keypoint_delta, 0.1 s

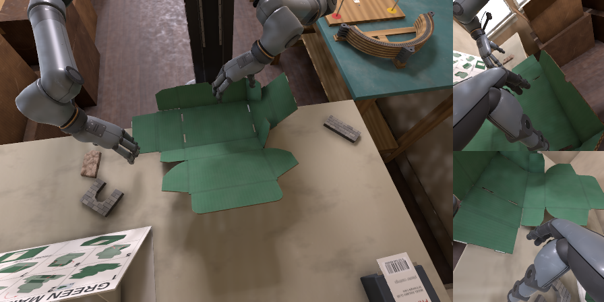R -311 646 351, -14 99 3, 98 14 -16, 96, tips 17 -9 123, 29 103 125, 6 103 125, -18 103 121. L 29 599 528, -3 100 1, 96 2 26, 95, tips 17 9 123, 29 -102 125, 6 -102 124, -18 -103 121. Base. Camera 1520, 1 89 46, 100 -1 0

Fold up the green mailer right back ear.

R491505487502500500493501499t500501500i500501500m500500500r500500500 L502531466504499499504502499t500500500i500500500m500499500r500500500 B500500500
